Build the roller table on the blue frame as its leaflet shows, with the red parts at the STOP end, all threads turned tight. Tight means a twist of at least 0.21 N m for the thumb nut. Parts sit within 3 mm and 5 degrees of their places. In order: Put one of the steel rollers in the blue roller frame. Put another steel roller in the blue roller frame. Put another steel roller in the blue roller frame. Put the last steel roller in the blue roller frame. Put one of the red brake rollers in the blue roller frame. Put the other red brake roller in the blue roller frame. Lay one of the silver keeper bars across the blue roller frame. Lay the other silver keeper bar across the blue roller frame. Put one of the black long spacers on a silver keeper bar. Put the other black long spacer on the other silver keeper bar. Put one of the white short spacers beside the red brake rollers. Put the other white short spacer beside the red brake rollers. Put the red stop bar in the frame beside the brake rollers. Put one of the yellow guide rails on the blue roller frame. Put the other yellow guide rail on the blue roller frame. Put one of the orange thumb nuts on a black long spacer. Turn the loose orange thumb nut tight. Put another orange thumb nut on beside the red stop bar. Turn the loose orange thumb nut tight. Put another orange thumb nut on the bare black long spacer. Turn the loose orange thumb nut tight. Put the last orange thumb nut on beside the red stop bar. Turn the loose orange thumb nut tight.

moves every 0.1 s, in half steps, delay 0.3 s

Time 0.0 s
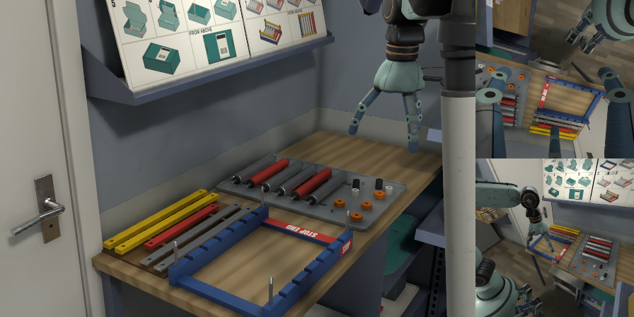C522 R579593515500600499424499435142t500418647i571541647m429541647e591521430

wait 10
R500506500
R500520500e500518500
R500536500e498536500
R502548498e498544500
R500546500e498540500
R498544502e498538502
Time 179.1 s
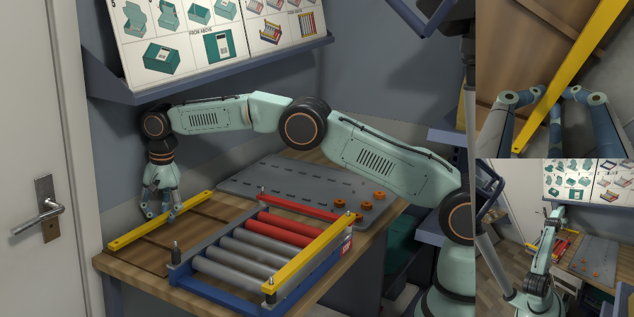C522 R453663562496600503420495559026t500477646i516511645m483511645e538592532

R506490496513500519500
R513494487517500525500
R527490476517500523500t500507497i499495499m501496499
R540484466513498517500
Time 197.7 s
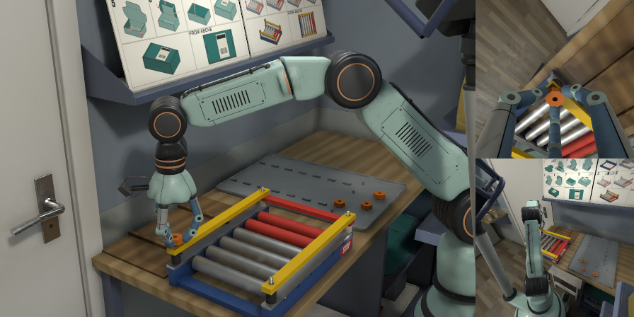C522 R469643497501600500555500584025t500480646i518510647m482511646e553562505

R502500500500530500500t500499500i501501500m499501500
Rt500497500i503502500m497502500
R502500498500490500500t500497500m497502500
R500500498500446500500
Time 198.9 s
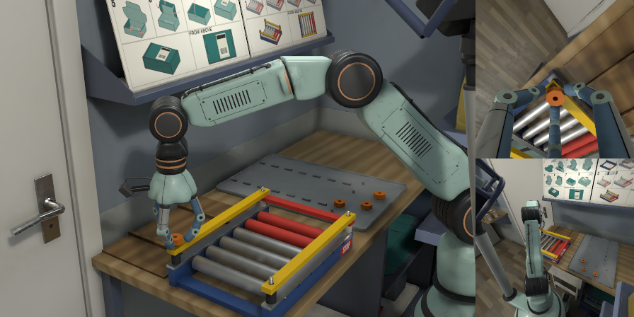C522 R469643497501600500508500600035t500475646i523513647m478513646e554562505

R500500500500380500500
R500500500500380500500
R500500502500382500500
R500500502500382500500
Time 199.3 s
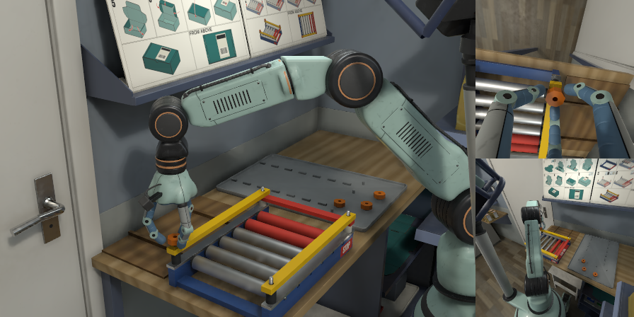C522 R469643497500600500428500569035t500475646i523513647m478513646e554562505

R500500500500382500500
R500500498502382500500
R500500500502382500500
R500500500500382500500
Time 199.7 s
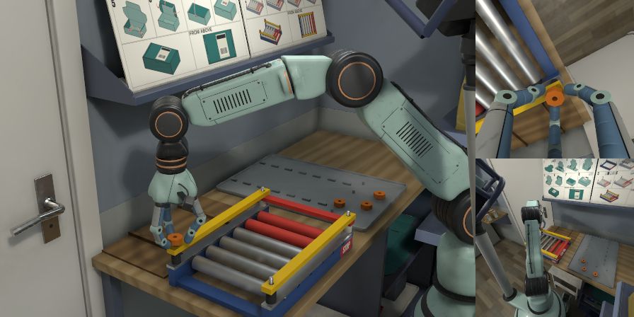C522 R469643497500600499401500487035t500475646i523513647m478513646e554562505

R500500500500380500500
R500500500500382500500
R500500500500382500500
R500500500500380500500
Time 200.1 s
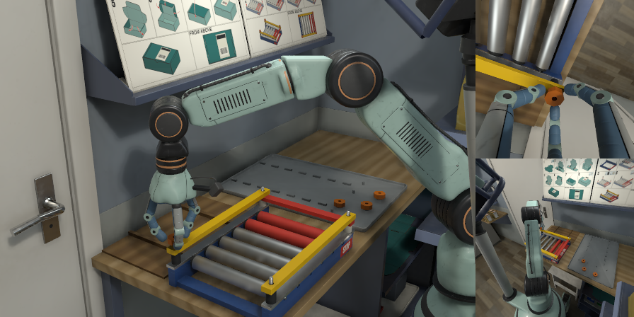C522 R469643497500600499448500414035t500475646i523513647m478513646e554562505

R500500500502382500500
R500500500502382500500
R500500500500382500500t500504500i495498500m504498500
R500500500500382500500
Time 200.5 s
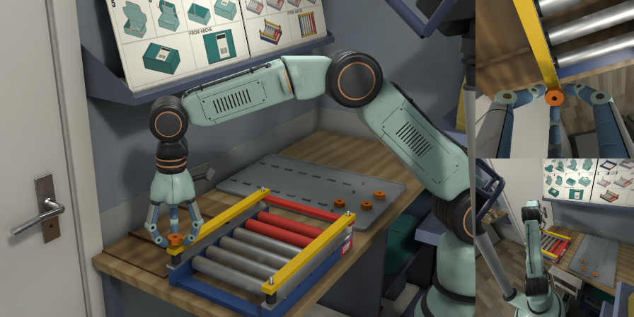C522 R469643497500600499523499403035t500475646i523513647m478513646e554562505

R500500500500390500500t500504500i495498500
R500500500500430500500t500500501i499499500
Rt500504498i496497497m504498498
R500500500500496500500t500507497i491494495m509495496
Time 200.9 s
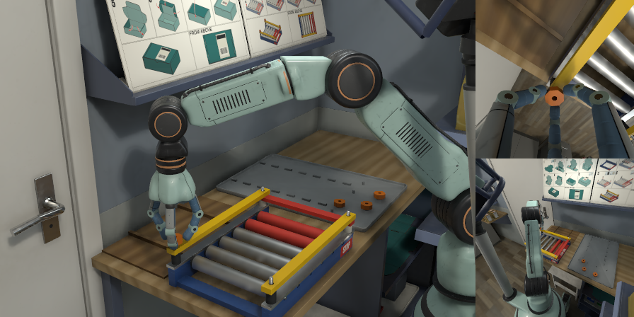C522 R469643497501600500590499457030t500477646i520512647m480512646e553562505

Rt500510495i488492493m512494494
Ri489493495m511494495
R500498500500508500500t500508497
R500498500500550500500
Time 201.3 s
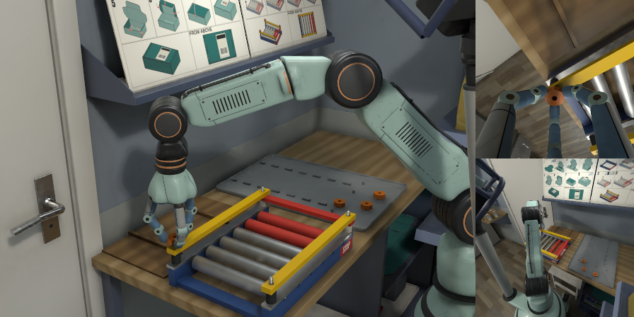C522 R469643497501600500599499487027t500478646i518511646m481510646e553562505

R500498500500594500500
R500498502500614502500
R500498502500618500500
R500498502500618500500
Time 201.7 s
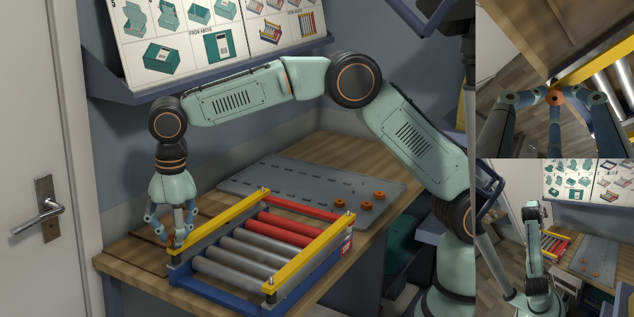C522 R469643497501600500593499462026t500479646i518510646m482510646e553562505

R500500500500618500500
R502498500500618500500
R502498502500620500500
R502500500500620500500
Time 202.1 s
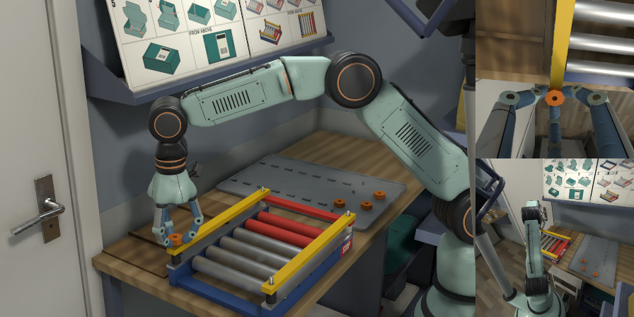C522 R469643497500600500530500404026t500479646i518511646m482510646e553562505

R502500500500620500500
R502498500498618500500
R502498500498618500500
R502500500500618500500
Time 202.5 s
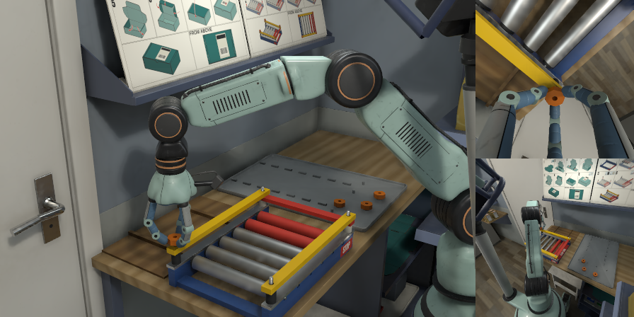C522 R469643497500600500453500412026t500479646i518511646m482510646e554562505

R502500500500618500500
R502498500500618500500
R500498500500618500500
R500500498500618500500i488494494
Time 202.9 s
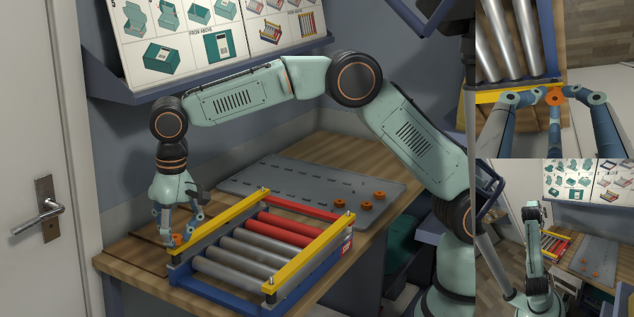C522 R469643498500600500400500492026t500479646i518511646m482510646e554562505

R500500498500618500500
R500498500500618500500
R500498500500620500500
R500500500500618502500
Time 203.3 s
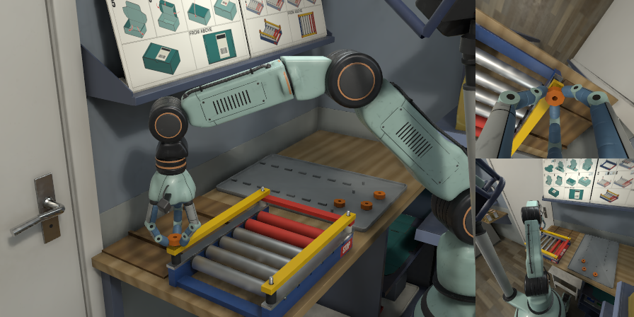C522 R469643498501600500431500572026t500479646i518511646m482510646e553562505

R500500500500618502500
R500498500500618500500
R500498500500618500500
R500500500500620500500
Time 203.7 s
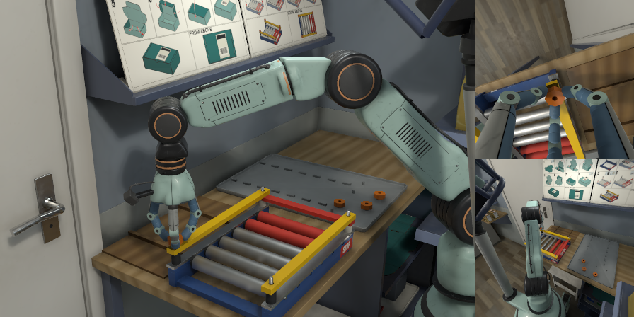C522 R469643498500600500513500599025t500479646i518511646m482510646e554562505

R500500500500610500500t500506497i491496496m508495496
R500498500500570500500t500502499i497499499m503498499
R500498500500530500500t500499500i501501500m499501500
R500500500500508500500t500497500i503502500m497502500
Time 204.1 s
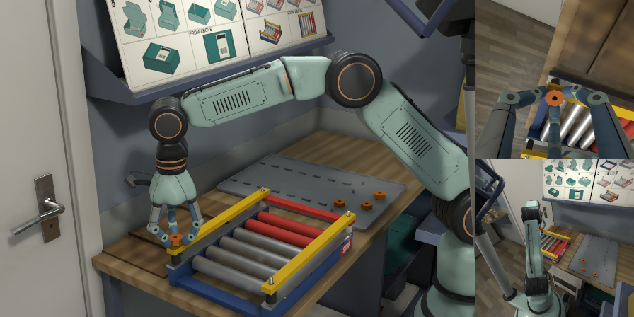C522 R469643497501600500585499552025t500479646i517511646m482510646e553562505

R500500502500490500500
R500500502500446500500
R500500500500404500500
R500500498500386500500t500499500i501500500
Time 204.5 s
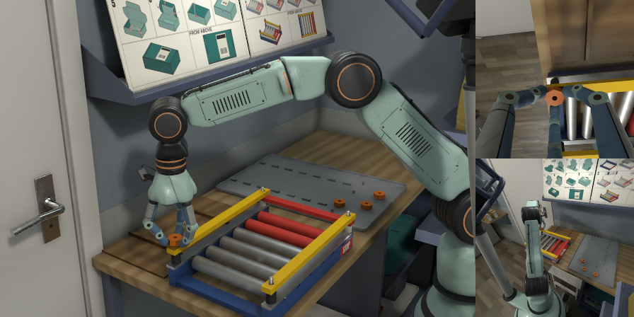C522 R469643497501600500595499532029t500477646i519512646m480511646e553562505

R500500500500382500500i502500500m499501500
R500500500500382500500m499501501
R500500500500382500500
R500500500500382500500
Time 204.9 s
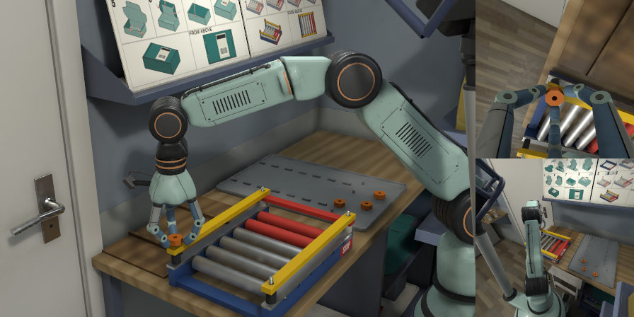C522 R469643497501600500551500586033t500475646i521513646m479512646e553562505

R500500500500382500500
R500500500500382500500t500499501
R500500500500380500500
R500500500500380500500
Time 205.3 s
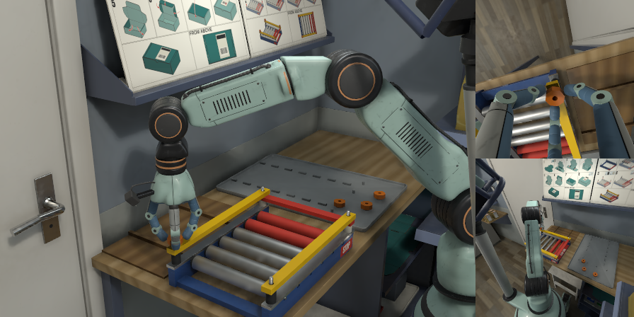C522 R469643497501600500476500597035t500475646i522513646m478513647e553562505

R500500500500380500500
R500500500500382500500
R500500500500382500500
R500500500500382500500
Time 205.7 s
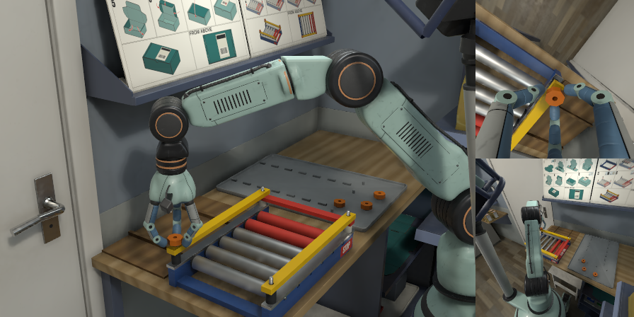C522 R469643497500600500405500531036t500474647i522513646m478513647e554562505

R500500500502382500500
R500500500502380500500
R500500500500382500500
R500500500500380500500
